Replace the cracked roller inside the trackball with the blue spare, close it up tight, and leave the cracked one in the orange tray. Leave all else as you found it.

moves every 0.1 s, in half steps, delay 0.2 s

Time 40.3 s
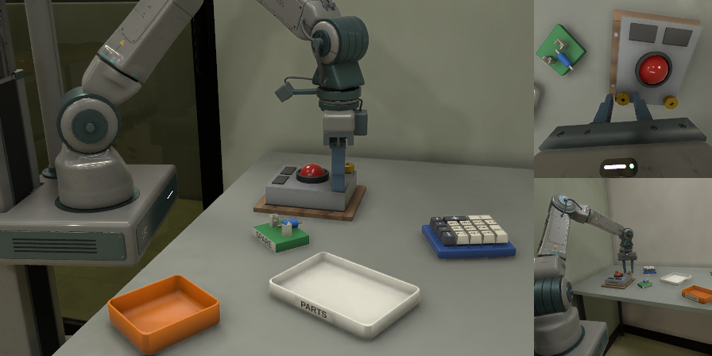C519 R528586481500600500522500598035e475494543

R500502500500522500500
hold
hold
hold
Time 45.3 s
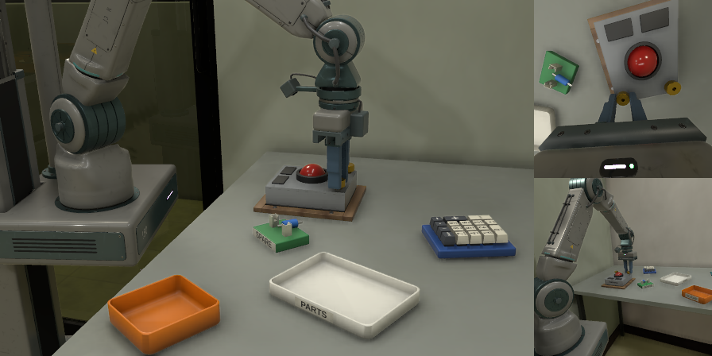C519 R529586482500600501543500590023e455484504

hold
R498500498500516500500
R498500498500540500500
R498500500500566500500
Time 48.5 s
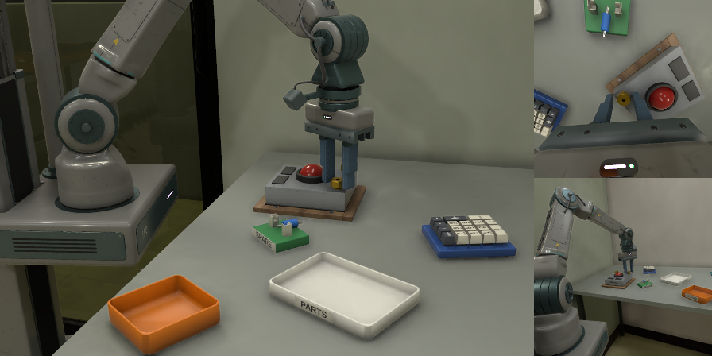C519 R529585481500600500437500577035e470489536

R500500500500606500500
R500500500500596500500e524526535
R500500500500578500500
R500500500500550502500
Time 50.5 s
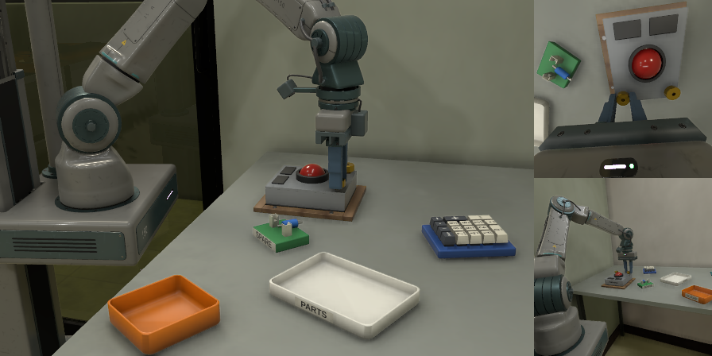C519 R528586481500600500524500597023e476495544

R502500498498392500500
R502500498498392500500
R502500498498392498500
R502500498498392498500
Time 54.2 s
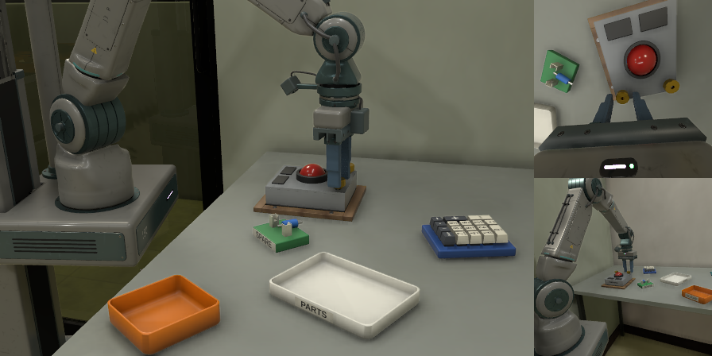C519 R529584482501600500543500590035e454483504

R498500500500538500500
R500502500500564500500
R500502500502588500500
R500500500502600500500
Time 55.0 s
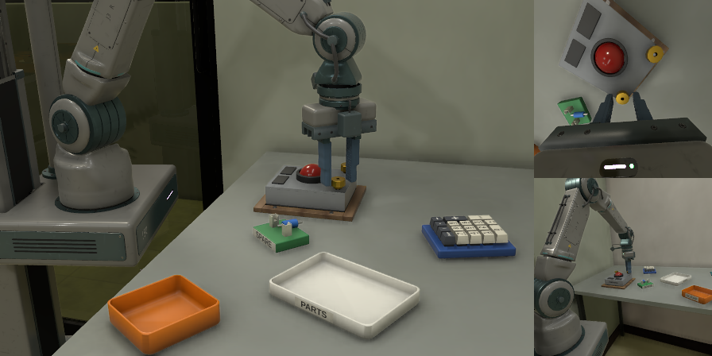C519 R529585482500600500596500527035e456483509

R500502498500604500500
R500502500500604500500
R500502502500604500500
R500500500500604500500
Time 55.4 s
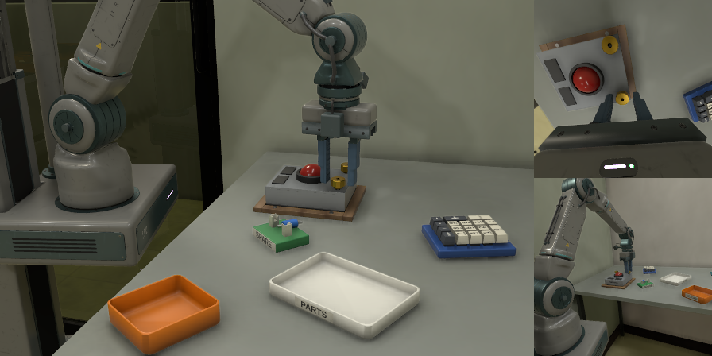C519 R529585481500600500587500451035e458483513

R500500500502604500500
R500500500502604500500
R500502500500604500500
R500500502500596500500e511504525
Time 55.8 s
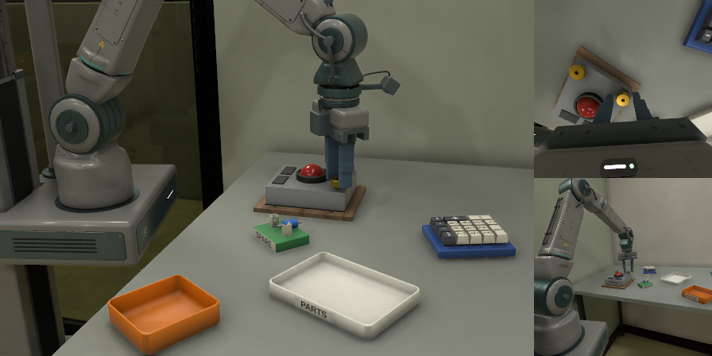C519 R529585482500600500526500404035e460483517

R500500500502578500500
R500500500500550500500
R500500498500522500500
hold
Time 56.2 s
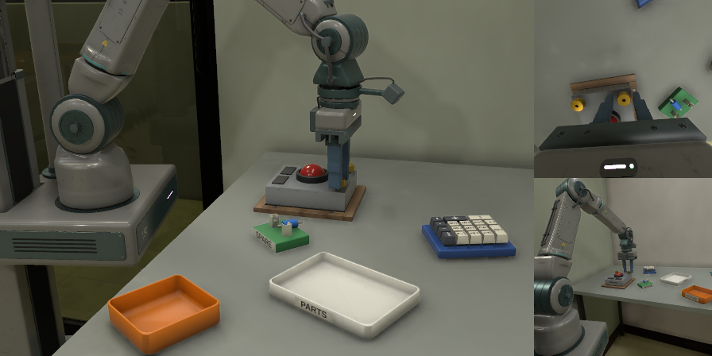C519 R529585482500600500458500409035e462484522

hold
hold
R500500500500500500491
hold
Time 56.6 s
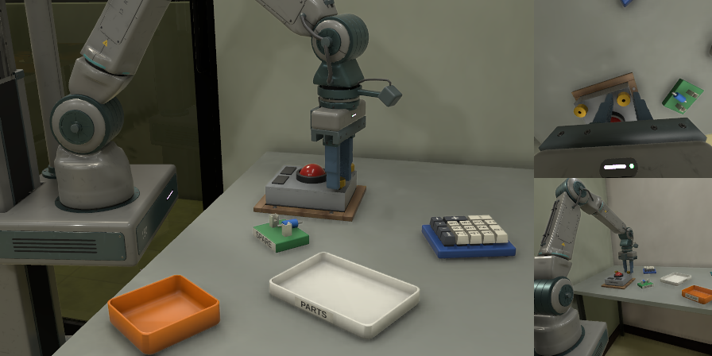C519 R529585482500600500449500414035e463484522

hold
R500500500500500500491
hold
hold
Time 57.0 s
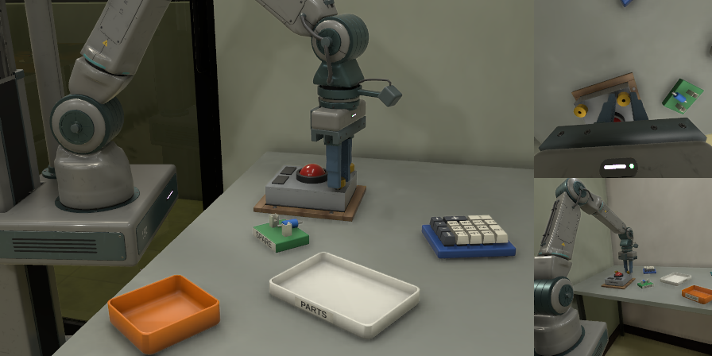C519 R529585482500600500449500414026e463484522

R500500502500494500500
R500500502500472500491
R500500500500446500500
R498500500500418500500
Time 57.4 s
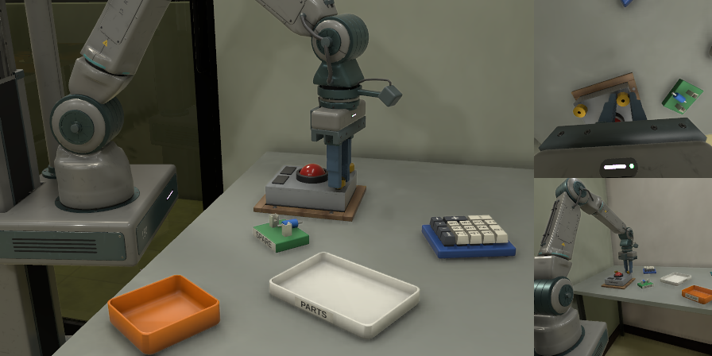C519 R529585481500600500450500413023e463484522

R498500500498400500500
R498500500498392500500
R500500498498392500500
R500500498498392500500
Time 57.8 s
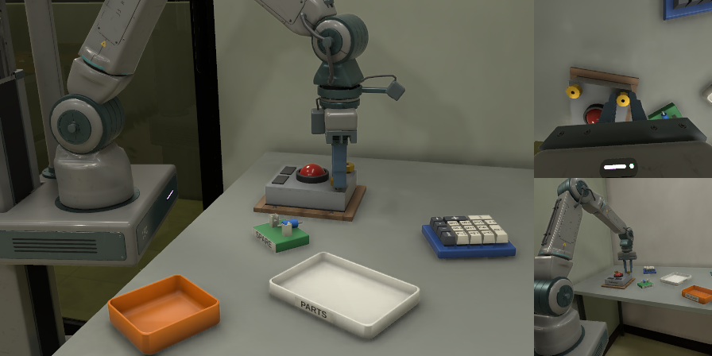C519 R529585482500600500505500400023e461484519

R500500498498390500500
R500500498498390500500
R500500498498392498500
R502500498498392498500
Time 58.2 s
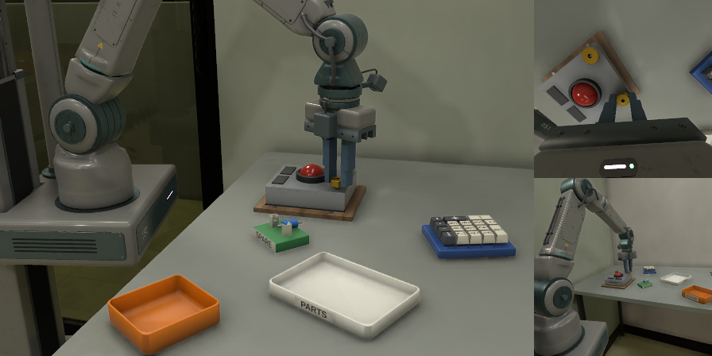C519 R529585482499600501577501436023e459483514

R502500498498392500500
R502500498498392500500
R502500498500390500500
R502500498500392500500
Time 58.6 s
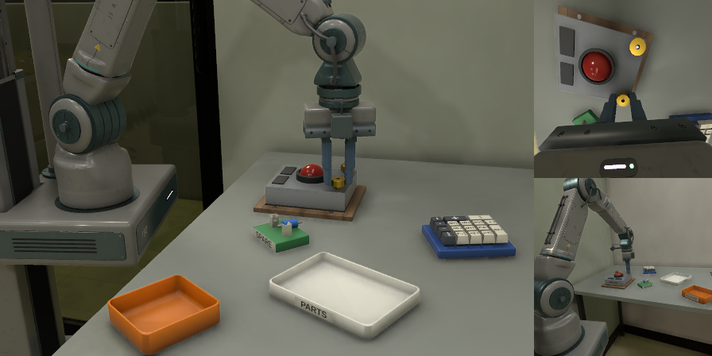C519 R529585482500600500600500503023e457483510

R504498498500398498500
R504496498500426498500
R504494498500460498500
R504496498498482498500
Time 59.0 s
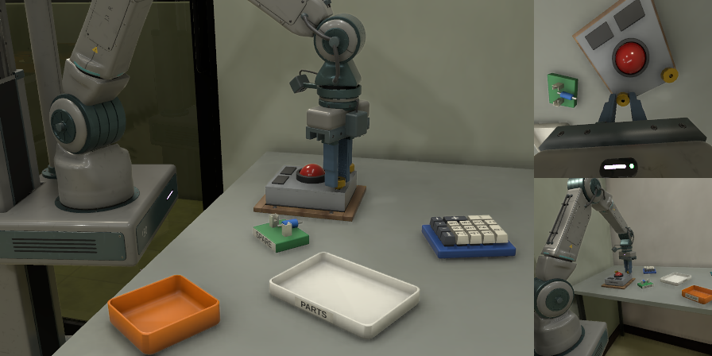C519 R528585482499600500559500580023e455484505

hold
hold
R504494498
R504490498500504498500
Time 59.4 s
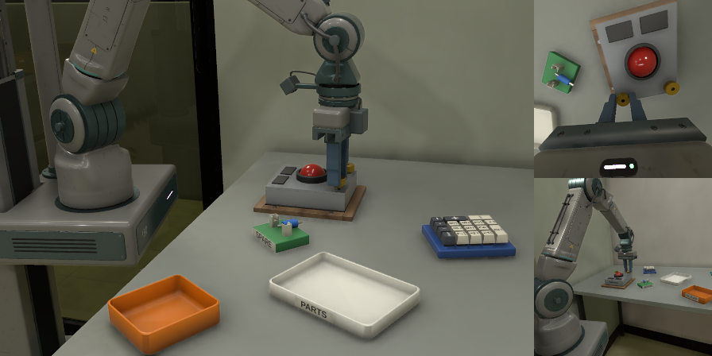C519 R528585482499600500542500591023e454483504

R504478496500508498500
R504468494500516498500
R502466490500536500500
R499470484500556500500
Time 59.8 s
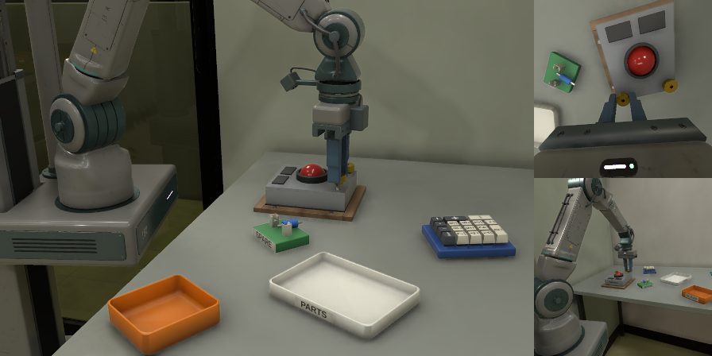C519 R529582481500600500544500590023e454483504

R501480476500574500500
R501490472500586500500e511502511
R503498470500592500500
R501498470500594500500
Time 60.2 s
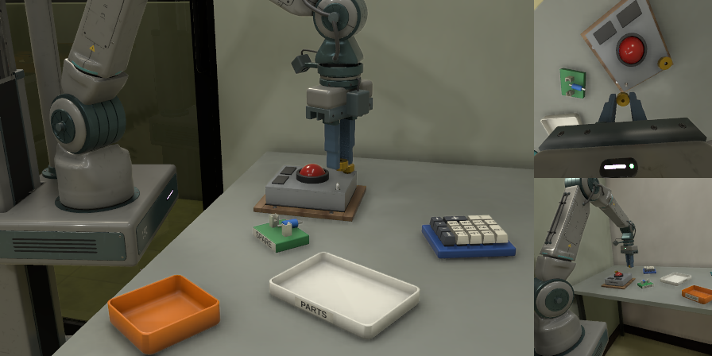C519 R529576479500600500570500572023e453482506

R501502470500594500500
R501506472500594500500
R501512474500594500500
R501516476500594498500
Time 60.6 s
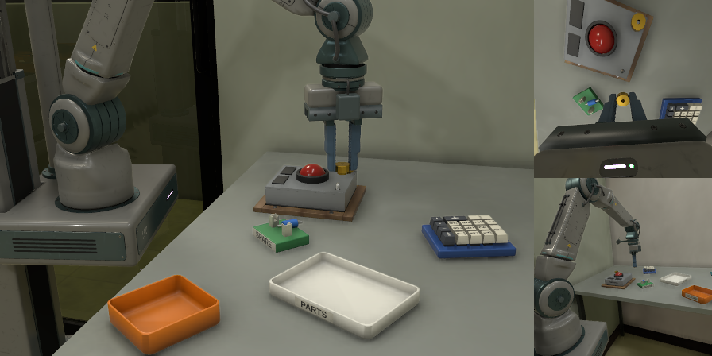C519 R529576471500600500600500501023e456483507

R503520480500594498500
R501522480502594500500
R501524480502594500500
R501524480500594500500
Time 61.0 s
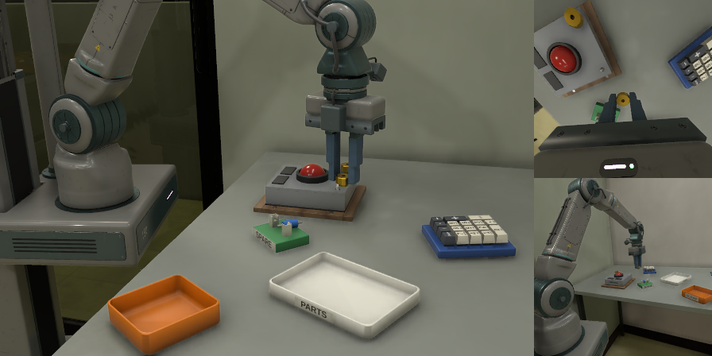C519 R529579466500600500576500435023e460485508

R501524482500594500500
R501526482500592500500
R499530484500584500500e527516511
R501532488500572498500e527516511
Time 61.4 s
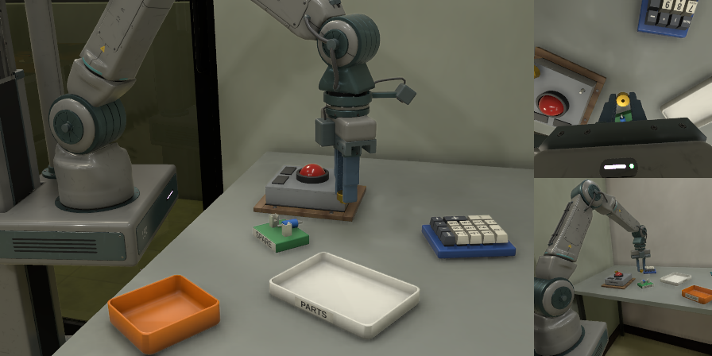C519 R530584462500600500524500403023e465488508

R502534492500550498500
R500536494500530500500
R500530498500514500500
R500522500
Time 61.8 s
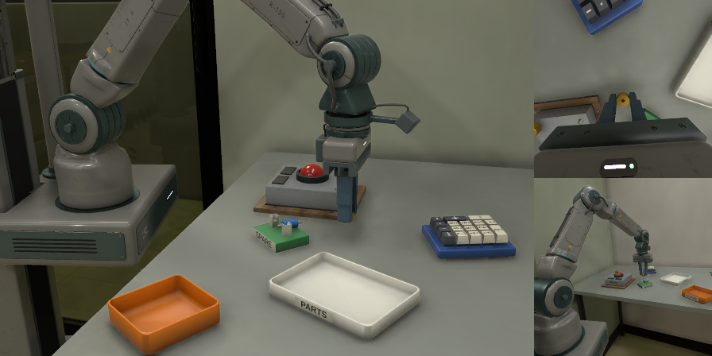C519 R530592459500600500462500407023e470491510

R500512500
R500508500
hold
hold
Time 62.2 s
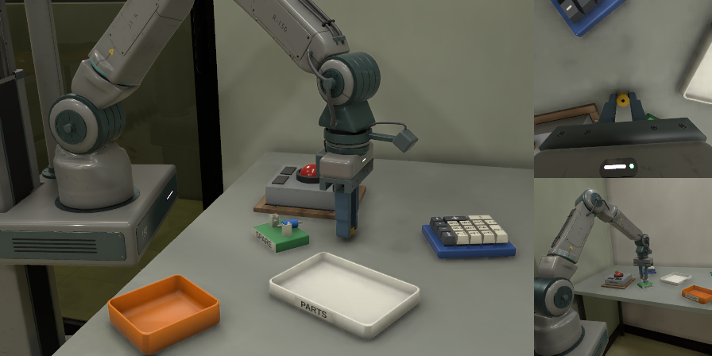C519 R530597458500600500457500410023e472493509

hold
hold
hold
R498504500500500502512
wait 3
R500492500
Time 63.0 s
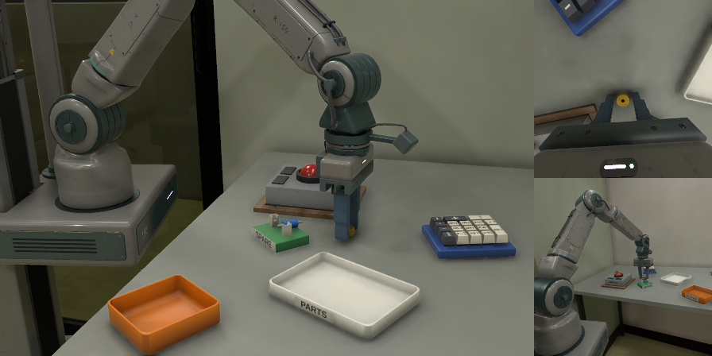C519 R529597458500600500456500410035e473494509

R500482500500502500500
R500468504500512498500
R502456510500528498500
R503448518502548500500
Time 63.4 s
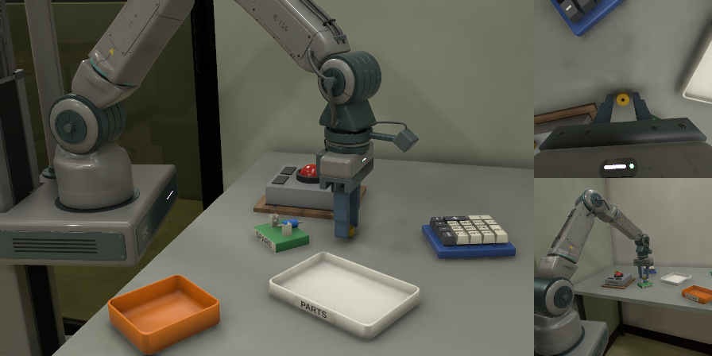C519 R529596458500600500456500410035e472493510

R503448524502570500500
R503454528500584500500
R502458532500592500500
R504464536502594500500
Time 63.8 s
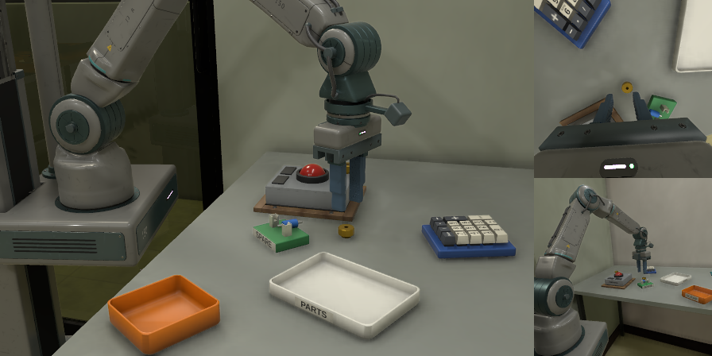C519 R530585462500600500428500431035e469490515

R504468542502594500500
R504474546502594500500
R506482548502596500500e500498548
R506488550502596502500
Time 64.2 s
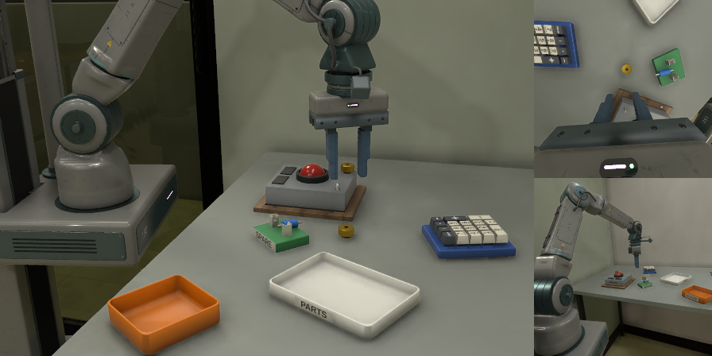C519 R531578468500600500401500485035e468487523

R507490554500594502500
R505492552500594500500
R505494552500596500500
R507498554502596500500
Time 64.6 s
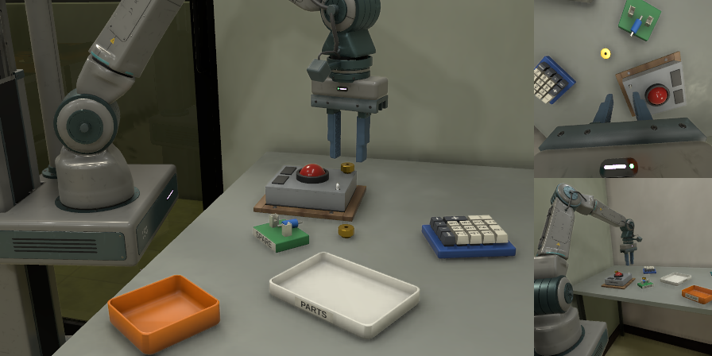C519 R532574481500600500421500561035e467487534

R507502554502594500500
R506508550500592500500
R506514548500588500500e511520556
R506518542500576500500
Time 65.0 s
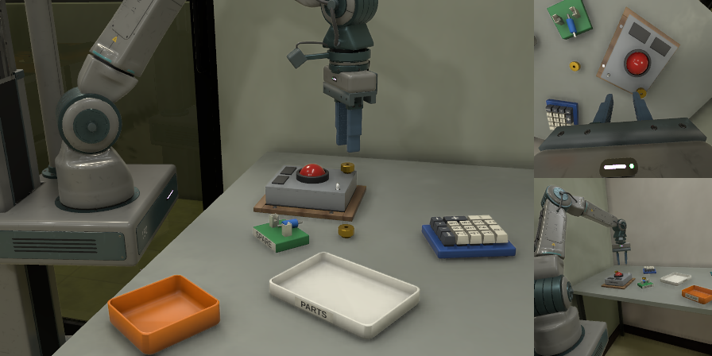C519 R534573492500600500481500598035e467488544

R503522530502558500500
R501522518502536500500
R500516508500516500500
hold
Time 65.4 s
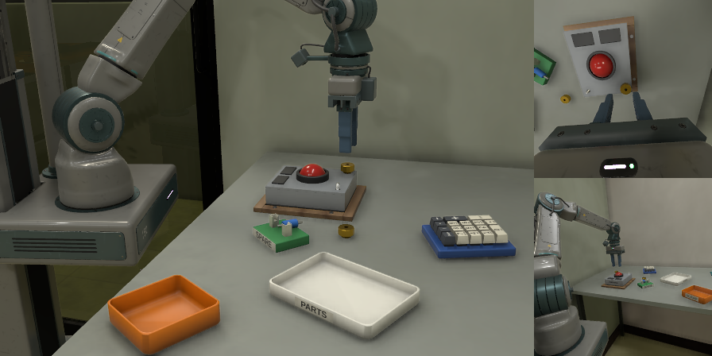C519 R535577501500600500537500593035e469492554

R500502500
R500500500500500500500
R500500500
hold
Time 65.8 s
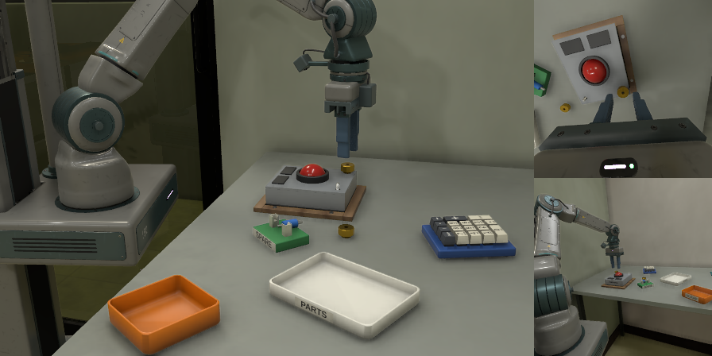C519 R535579502500600500543500590035e470493556

hold
R500506498
R500512498
R502518500
R502522500
R500524500
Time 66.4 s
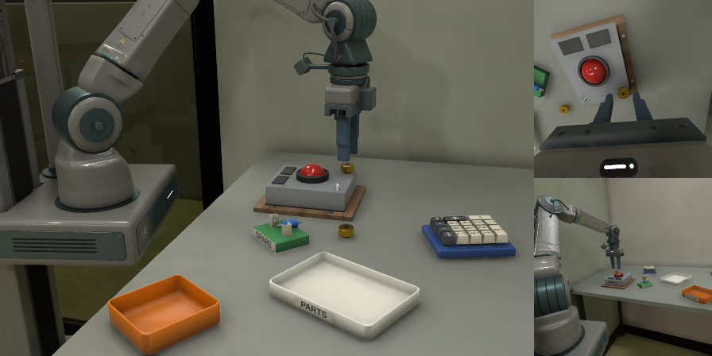C519 R535580502500600500544500590035e470493556

R500522500
R500516500
R500510500
hold
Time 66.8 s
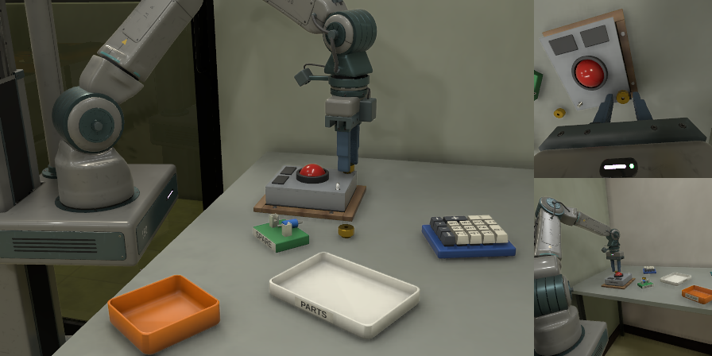C519 R535585502500600500544500590035e472495556

hold
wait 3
R500500500500500500465
hold
hold
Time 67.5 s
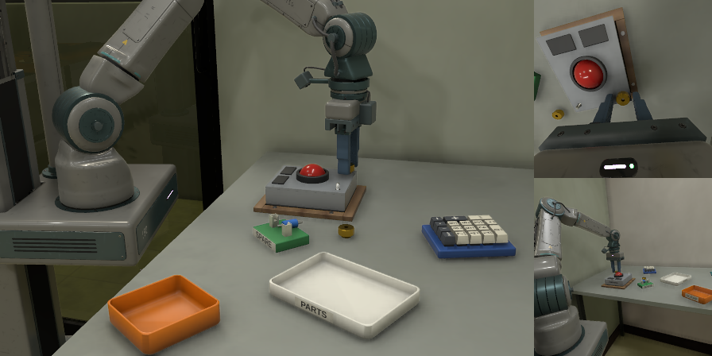C519 R535586502500600500544500590035e473495556

hold
R500500500500486500500
R500500498500462500500
R500500498500434500500
R500500498500410500500
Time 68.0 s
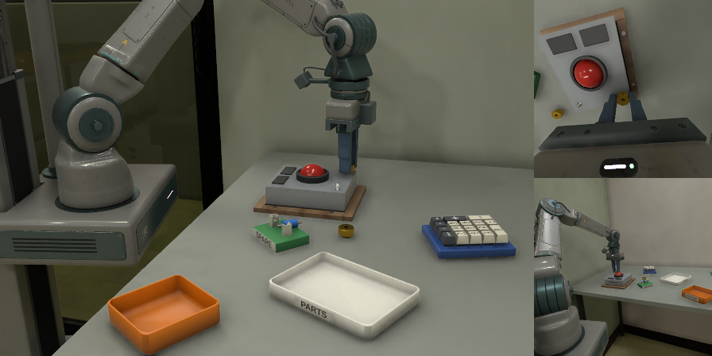C519 R535586502500600500540500592023e473495556

R500500498500398500500
R500500498498396500500
R500500498498396500500
R500500496498394500500
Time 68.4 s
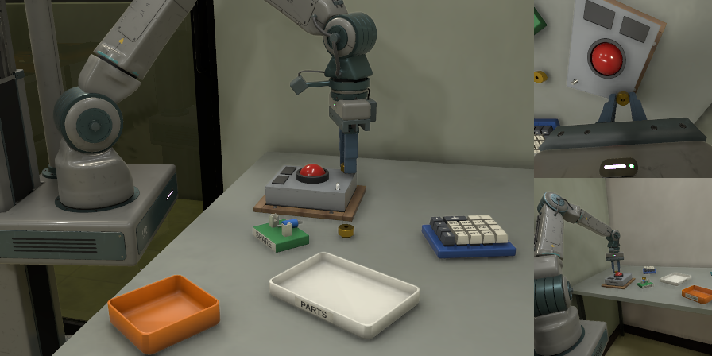C519 R535586502500600500479500598023e470491549

R500500496498394498500
R500498496498394498500
R502498496498396498500
R502498496498396498500
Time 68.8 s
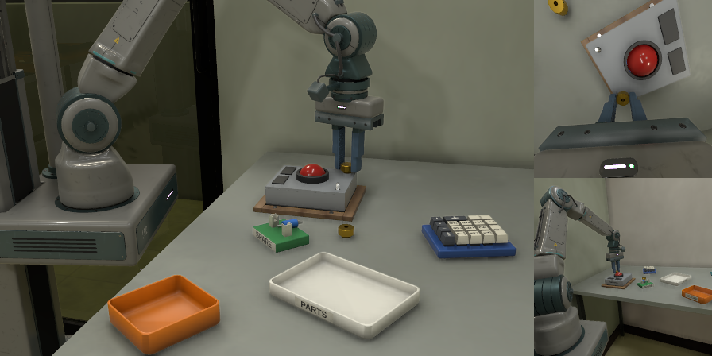C519 R535586502500600500421499561023e467488542

R502498496498394498500
R502498494498394498500
R502498494500396496500
R502498494500396496500
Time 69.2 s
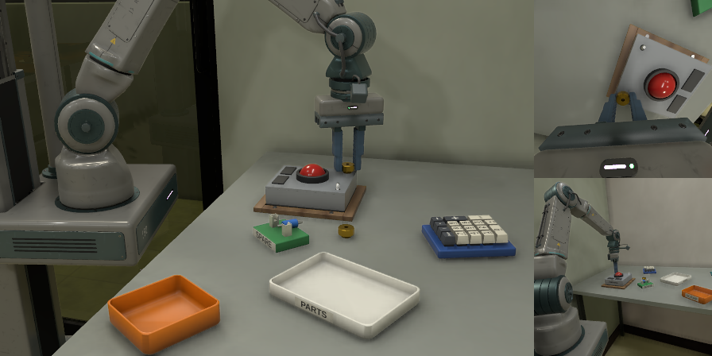C519 R535586502499600500401499487023e465486535

R502498494500394498500
R504498494500394498500e493496482
R504498496500396498500
R504498496500396498500
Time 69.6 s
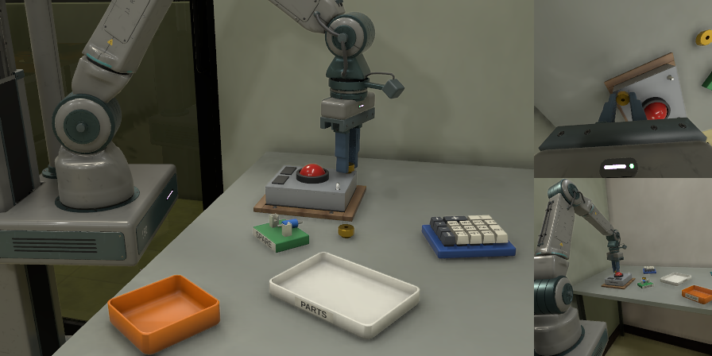C519 R535586502499600500449500414023e463484530

R504498496500394498500
R504498496500394498500
R504498496500396498500
R504498496500396498500
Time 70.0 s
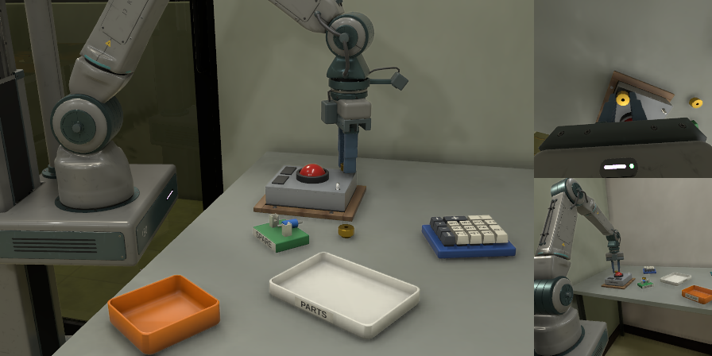C519 R535586502499600500526500403023e462484525

R502498496500394498500
R502498496500394498500
R502498496500396498500
R502498496500396498500
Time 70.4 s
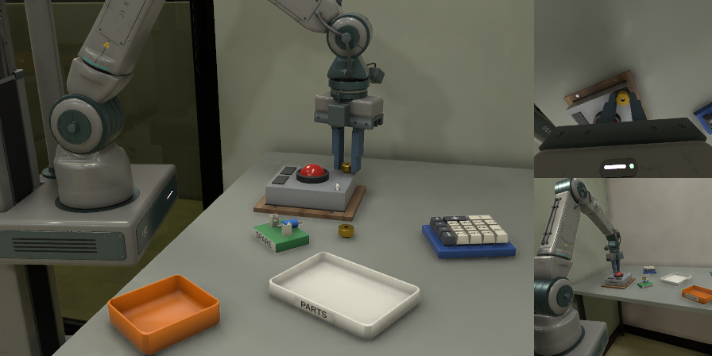C519 R535586502499600500587501451023e461483521

R502498496500394498500
R502498496500394498500
R500498496500396500500
R500498496498396500500
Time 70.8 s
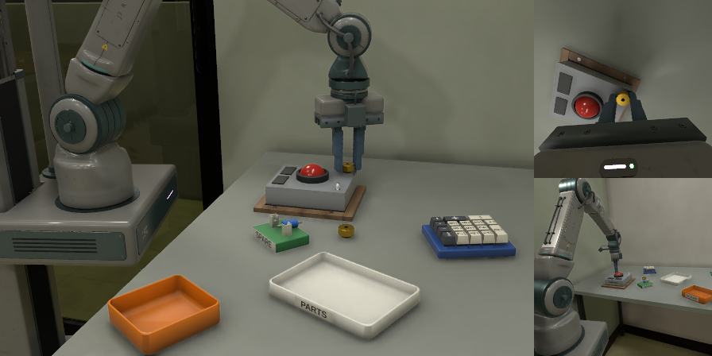C519 R535586502499600500596501529023e460483516

R500498496498404498500
R500498494500422500500
R500498494500448500500
R500498494498476500500
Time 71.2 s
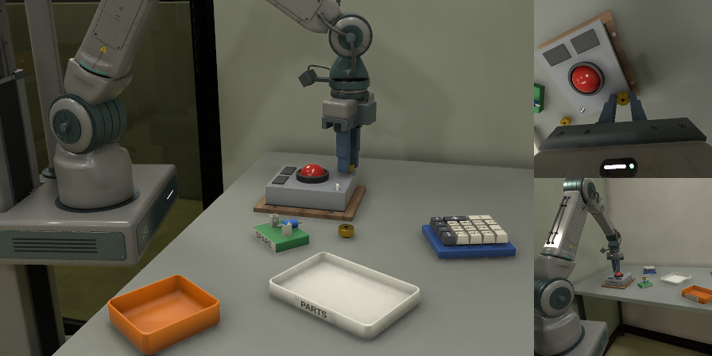C519 R535586502500600500549500587023e459484511

hold
hold
R500498494500502500512
hold
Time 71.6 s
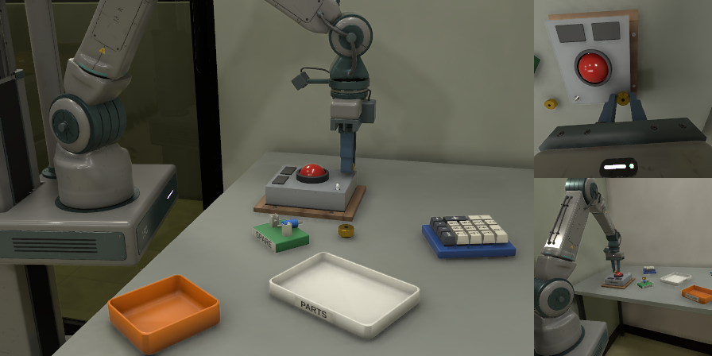C519 R535586502500600500526500597023e459484509

hold
hold
R500502502498506500500
R498500500500526500500
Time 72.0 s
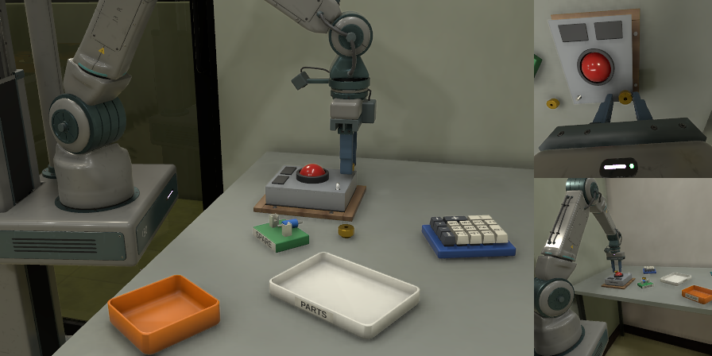C519 R535586501500600500527500596035e458484509

R500500502500552500500
R500500502500578500500e503498526
R500500502500596500500
R500498500500604500500
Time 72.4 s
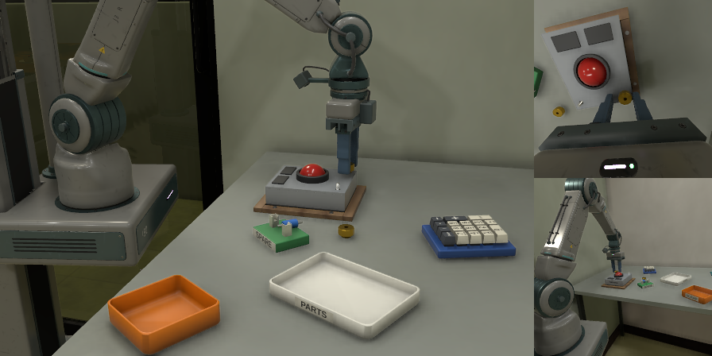C519 R535586502500600500546500589035e459484511

R500500498500606498500
R500500500502606498500
R500500500502606500500
R500500498500606502500
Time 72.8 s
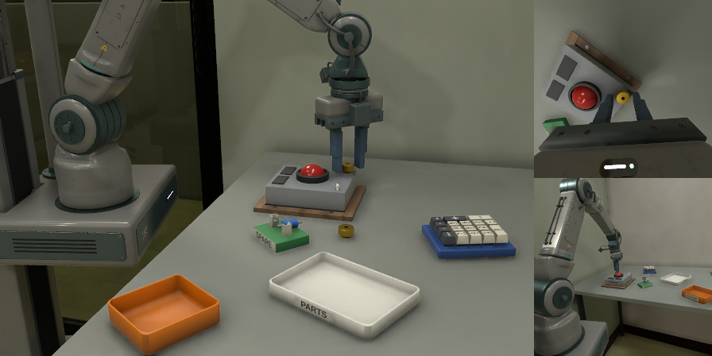C519 R535586502500600500594500533035e460483516

R500500500500604500500
R500500500500604500500
R500500500502606500500
R500502502502606500500
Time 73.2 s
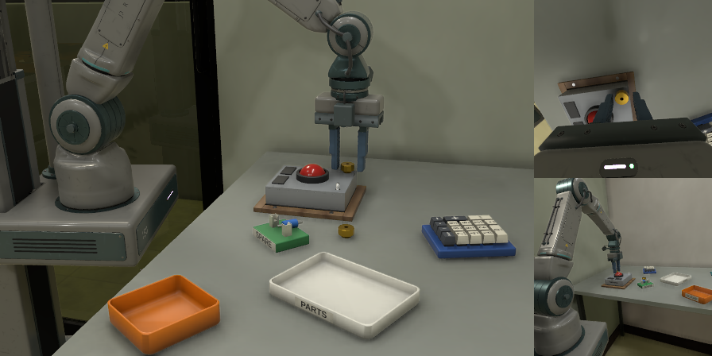C519 R535586502500600500589500455035e461483520

R498500500500604500500
R500500500500604500500e507502528
R500500500502606500500
R500500502502606500500
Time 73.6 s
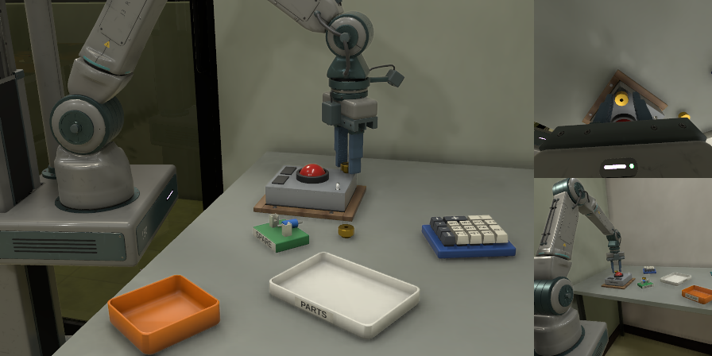C519 R535586502500600500531500405035e462484524

R500500500500606500500
R500500500500604500500
R500500500500604500500
R500500500502606500500
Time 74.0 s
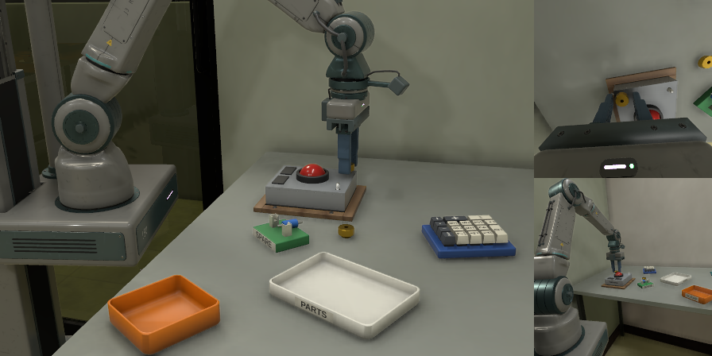C519 R535586502500600500453500412035e463484530

R500500502502606500500
R500500500500606500500
R500500500500604500500e510510534
R500500500502604500500
